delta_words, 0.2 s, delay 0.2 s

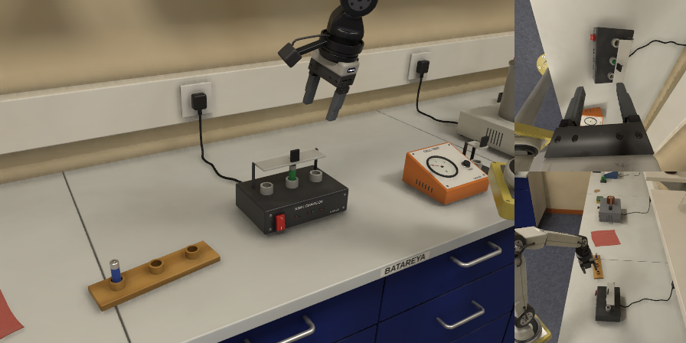R 109 260 777, -20 97 17, -62 -26 74, 47. Camera 1387, 0 45 90, 100 -1 0

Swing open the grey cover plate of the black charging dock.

R left 10 down 25 away 42 tipnear 6 cw 44 tipleft 8 close 12
